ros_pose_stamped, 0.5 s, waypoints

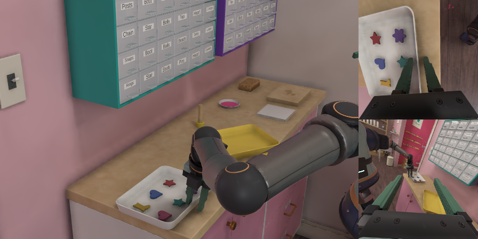R 442 -98 327, -26 96 -7, 93 27 25, 80. L 276 476 21, 30 1 -95, -68 -69 -23, 26. Camera -673 757 693, 89 -22 -40, -24 -97 1
right_pose: {position: {x: 0.4419, y: -0.0981, z: 0.3268}, orientation: {x: -0.370, y: -0.631, z: -0.480, w: 0.484}}
right_gripper: {position: 0.0800}
left_pose: {position: {x: 0.2763, y: 0.4761, z: 0.0207}, orientation: {x: -0.909, y: 0.386, z: -0.139, w: 0.066}}
left_gripper: {position: 0.0255}

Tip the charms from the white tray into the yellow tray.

right_pose: {position: {x: 0.4419, y: -0.0980, z: 0.3266}, orientation: {x: -0.369, y: -0.631, z: -0.480, w: 0.484}}
left_pose: {position: {x: 0.2764, y: 0.4761, z: 0.0209}, orientation: {x: -0.909, y: 0.387, z: -0.140, w: 0.066}}
left_gripper: {position: 0.0000}
